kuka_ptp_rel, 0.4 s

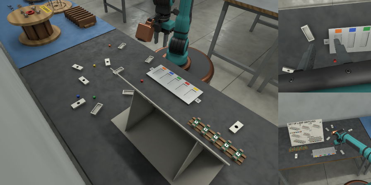R joints -33 -9 111 0 78 16, 476 271 142, 0 0 -100, -29 96 0, 42. Base. Camera 987 882 636, -35 -57 -74, -84 54 -1

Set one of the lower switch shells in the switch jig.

PTP_REL {A1 4.98, A2 0.40, A3 5.58, A4 0.00, A5 -5.85, A6 -11.07}
